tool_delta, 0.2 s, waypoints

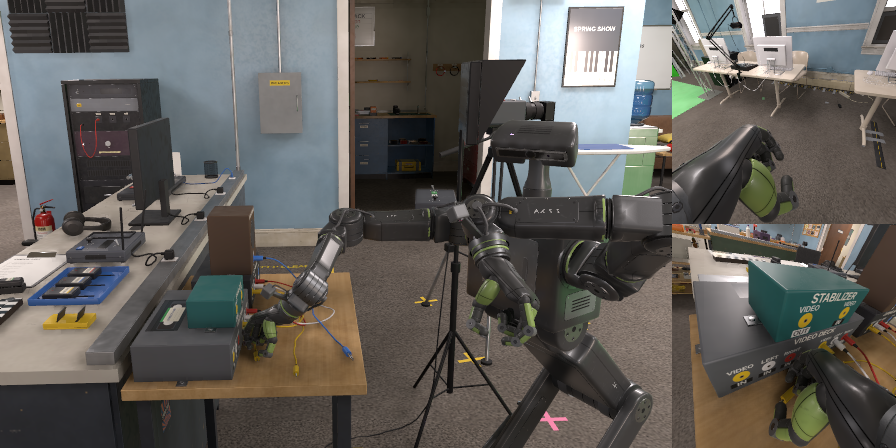R -200 657 1236, -28 92 -27, -68 1 73, 18, tips 17 24 107, 17 70 107, 6 44 74, -10 40 66, -21 40 59. L 235 410 797, -37 85 -36, -70 -1 71, 12, tips 17 -27 106, 18 -66 108, 6 -43 74, -10 -40 66, -21 -39 59. Base. Camera 1516, 0 26 96, 100 1 0

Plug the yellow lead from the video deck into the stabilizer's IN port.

R499501503500500500499t500500500i500500500m500500500r500500500l500500500 L500500500500500500499t500500500i500500500m500500500r500500499l500500500 B500500500
